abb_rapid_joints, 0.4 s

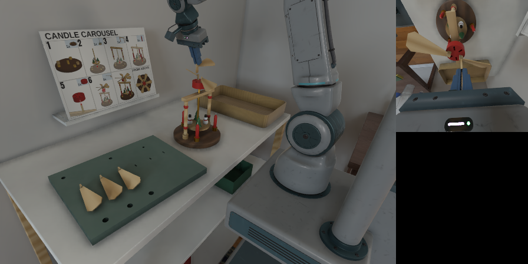R joints 5 14 4 94 -28 73 -82, 535 -108 327, 0 -43 -90, 100 -1 1, 3. Torso joints 450. Base. Camera -23 599 504, 53 -70 -48, -78 -62 4
MoveAbsJ [4.9,14.3,4.1,94.3,-27.7,72.8,-81.7], vmax, fine, tool0;
g_MoveTo 2.8;
Set_torso [450.3];
Set_base [0.0,0.0,0.0];

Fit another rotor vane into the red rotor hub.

MoveAbsJ [7.3,12.5,3.6,98.0,-26.0,69.4,-84.8], vmax, fine, tool0;
g_MoveTo 0.0;
